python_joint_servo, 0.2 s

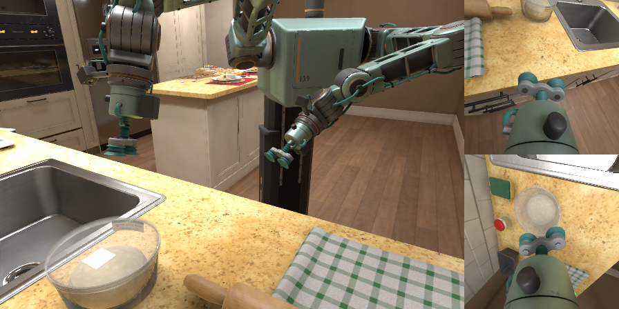R joints 120 2 -69 85 -57 -15 107, 563 -580 200, 28 -21 -94, -90 29 -33, 40. L joints 93 -6 71 100 21 28 111, 425 -265 97, 28 -77 -57, -94 -34 -1, 40. Torso joints 744. Camera 1033 -509 369, -91 21 -37, 23 97 -2
right.servo_j([2.088, 0.038, -1.201, 1.479, -0.998, -0.267, 1.862])
right.gripper.move(0.040)
left.servo_j([1.620, -0.106, 1.242, 1.740, 0.362, 0.496, 1.938])
left.gripper.move(0.040)
torso.move(0.744)

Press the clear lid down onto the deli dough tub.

right.servo_j([2.088, 0.039, -1.201, 1.475, -0.999, -0.273, 1.864])
left.servo_j([1.621, -0.105, 1.242, 1.742, 0.361, 0.498, 1.938])
